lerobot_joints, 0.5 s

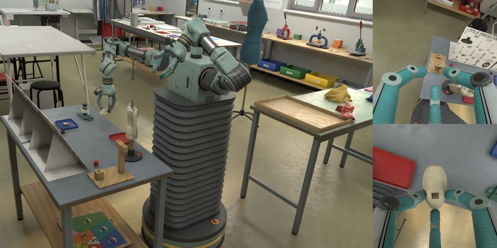R joints 107 60 -115 125 -117 91 -44, 397 -295 146, 1 -1 -100, -17 -98 0, 34, tips 0 -25 147, 23 13 147, -20 12 146. L joints 121 57 -65 122 -131 131 -27, 431 269 499, 64 -6 -77, 52 -70 49, 32, tips 0 24 146, 21 -12 146, -21 -12 146. Torso joints 337. Base. Camera 1238 1471 882, -58 -72 -38, -80 60 8
{"right_j1.pos": 106.9, "right_j2.pos": 60.1, "right_j3.pos": -115.4, "right_j4.pos": 124.8, "right_j5.pos": -117.0, "right_j6.pos": 91.3, "right_j7.pos": -44.2, "right_grip.pos": 24, "right_thumb_x.pos": 0.0, "right_thumb_y.pos": -24.8, "right_thumb_z.pos": 146.5, "right_index_x.pos": 23.2, "right_index_y.pos": 13.4, "right_index_z.pos": 146.9, "right_middle_x.pos": -20.1, "right_middle_y.pos": 12.2, "right_middle_z.pos": 146.0, "left_j1.pos": 121.3, "left_j2.pos": 57.3, "left_j3.pos": -65.2, "left_j4.pos": 122.2, "left_j5.pos": -131.2, "left_j6.pos": 131.3, "left_j7.pos": -27.2, "left_grip.pos": 23, "left_thumb_x.pos": 0.0, "left_thumb_y.pos": 24.1, "left_thumb_z.pos": 146.3, "left_index_x.pos": 21.1, "left_index_y.pos": -11.7, "left_index_z.pos": 146.5, "left_middle_x.pos": -20.9, "left_middle_y.pos": -11.8, "left_middle_z.pos": 146.4, "t1.pos": 336.8, "forward.pos": 0.0, "left.pos": 0.0, "turn_left.pos": 0.0}

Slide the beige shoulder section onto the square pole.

{"right_j1.pos": 114.4, "right_j2.pos": 45.5, "right_j3.pos": -106.5, "right_j4.pos": 126.5, "right_j5.pos": -105.7, "right_j6.pos": 97.8, "right_j7.pos": -50.0, "right_grip.pos": 14, "right_thumb_x.pos": 0.0, "right_thumb_y.pos": -19.8, "right_thumb_z.pos": 144.4, "right_index_x.pos": 15.9, "right_index_y.pos": 6.8, "right_index_z.pos": 143.8, "right_middle_x.pos": -15.5, "right_middle_y.pos": 9.8, "right_middle_z.pos": 144.1, "left_j1.pos": 121.3, "left_j2.pos": 57.3, "left_j3.pos": -65.1, "left_j4.pos": 122.2, "left_j5.pos": -131.1, "left_j6.pos": 131.3, "left_j7.pos": -27.2, "left_grip.pos": 23, "left_thumb_x.pos": 0.0, "left_thumb_y.pos": 24.6, "left_thumb_z.pos": 146.4, "left_index_x.pos": 20.9, "left_index_y.pos": -11.1, "left_index_z.pos": 146.8, "left_middle_x.pos": -20.2, "left_middle_y.pos": -11.4, "left_middle_z.pos": 146.6, "t1.pos": 336.8, "forward.pos": -0.1, "left.pos": -0.1, "turn_left.pos": 0.0}
